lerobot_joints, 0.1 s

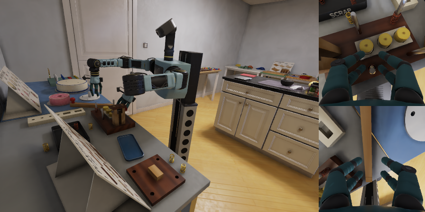R joints 89 41 -87 86 -91 92 -30, 534 -203 111, 0 0 -100, -26 -97 0, 41, tips 19 -29 131, 19 29 131, -19 29 131, -19 -29 131. L joints 92 27 -105 135 -132 92 23, 385 47 76, 57 1 -82, 2 -100 0, 28, tips 19 22 131, 19 -23 131, -19 -23 131, -19 22 131. Torso joints 631. Base. Camera 425 983 494, -30 -88 -38, -95 29 7
{"right_j1.pos": 89.4, "right_j2.pos": 41.4, "right_j3.pos": -86.8, "right_j4.pos": 86.0, "right_j5.pos": -90.6, "right_j6.pos": 92.5, "right_j7.pos": -30.4, "right_grip.pos": 37, "right_thumb_x.pos": 18.6, "right_thumb_y.pos": -28.7, "right_thumb_z.pos": 131.1, "right_index_x.pos": 18.6, "right_index_y.pos": 28.8, "right_index_z.pos": 131.0, "right_middle_x.pos": -18.6, "right_middle_y.pos": 28.9, "right_middle_z.pos": 131.0, "right_ring_x.pos": -18.6, "right_ring_y.pos": -29.3, "right_ring_z.pos": 131.2, "left_j1.pos": 91.7, "left_j2.pos": 26.7, "left_j3.pos": -104.8, "left_j4.pos": 135.3, "left_j5.pos": -131.6, "left_j6.pos": 92.4, "left_j7.pos": 23.1, "left_grip.pos": 26, "left_thumb_x.pos": 18.6, "left_thumb_y.pos": 21.9, "left_thumb_z.pos": 130.8, "left_index_x.pos": 18.6, "left_index_y.pos": -22.8, "left_index_z.pos": 130.9, "left_middle_x.pos": -18.6, "left_middle_y.pos": -22.6, "left_middle_z.pos": 130.8, "left_ring_x.pos": -18.6, "left_ring_y.pos": 22.5, "left_ring_z.pos": 130.8, "t1.pos": 630.8, "forward.pos": 0.0, "left.pos": 0.0, "turn_left.pos": 0.0}

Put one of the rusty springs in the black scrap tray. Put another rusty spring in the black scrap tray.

{"right_j1.pos": 89.4, "right_j2.pos": 41.4, "right_j3.pos": -86.8, "right_j4.pos": 86.0, "right_j5.pos": -90.6, "right_j6.pos": 92.5, "right_j7.pos": -30.4, "right_grip.pos": 37, "right_thumb_x.pos": 18.6, "right_thumb_y.pos": -28.7, "right_thumb_z.pos": 131.0, "right_index_x.pos": 18.6, "right_index_y.pos": 28.6, "right_index_z.pos": 130.7, "right_middle_x.pos": -18.6, "right_middle_y.pos": 29.0, "right_middle_z.pos": 130.9, "right_ring_x.pos": -18.6, "right_ring_y.pos": -29.4, "right_ring_z.pos": 131.2, "left_j1.pos": 91.7, "left_j2.pos": 26.7, "left_j3.pos": -104.8, "left_j4.pos": 135.3, "left_j5.pos": -131.6, "left_j6.pos": 92.4, "left_j7.pos": 23.1, "left_grip.pos": 18, "left_thumb_x.pos": 18.6, "left_thumb_y.pos": 17.7, "left_thumb_z.pos": 131.3, "left_index_x.pos": 18.6, "left_index_y.pos": -18.4, "left_index_z.pos": 130.9, "left_middle_x.pos": -18.6, "left_middle_y.pos": -18.9, "left_middle_z.pos": 131.3, "left_ring_x.pos": -18.6, "left_ring_y.pos": 18.8, "left_ring_z.pos": 131.2, "t1.pos": 630.8, "forward.pos": 0.0, "left.pos": 0.0, "turn_left.pos": 0.0}
